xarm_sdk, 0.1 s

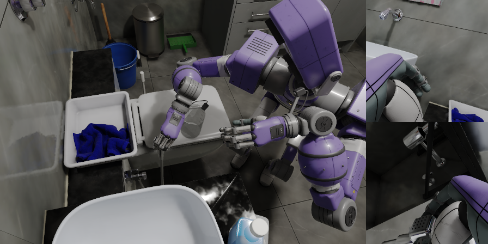R 507 -318 669, 30 -26 -92, 91 37 19, 30, tips 16 24 124, 20 69 125, 4 68 125, -13 68 121. L 462 -114 898, 13 -84 -53, -92 10 -38, 58, tips 15 -10 124, 21 -83 126, 4 -83 125, -12 -84 122. Camera 871 -15 1466, -49 -31 -81, -58 82 4
right.set_servo_cartesian([507.4, -317.5, 669.4, 168.4, 20.3, 108.0])
right.set_gripper_position(264)
right.move_thumb(15.9, 23.8, 124.1)
right.move_index(19.9, 68.9, 125.3)
right.move_middle(4.2, 68.4, 124.7)
right.move_ring(-12.6, 67.8, 121.2)
left.set_servo_cartesian([462.1, -113.6, 898.1, -144.4, -49.0, -124.4])
left.set_gripper_position(514)
left.move_thumb(15.2, -10.2, 124.4)
left.move_index(21.0, -83.3, 125.5)
left.move_middle(4.1, -83.2, 125.1)
left.move_ring(-12.4, -84.0, 121.6)

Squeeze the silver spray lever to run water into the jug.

right.set_servo_cartesian([484.8, -337.6, 665.8, 165.8, 22.3, 116.0])
right.set_gripper_position(131)
right.move_thumb(16.1, 62.8, 108.1)
right.move_index(19.8, 45.4, 117.4)
right.move_middle(4.7, 57.4, 120.8)
right.move_ring(-12.3, 63.0, 119.9)
left.set_servo_cartesian([451.5, -145.4, 859.7, -142.8, -51.5, -129.6])
left.set_gripper_position(518)
left.move_thumb(15.3, -9.7, 124.4)
left.move_index(21.0, -83.5, 125.5)
left.move_middle(4.1, -83.1, 125.1)
left.move_ring(-12.5, -83.8, 121.6)
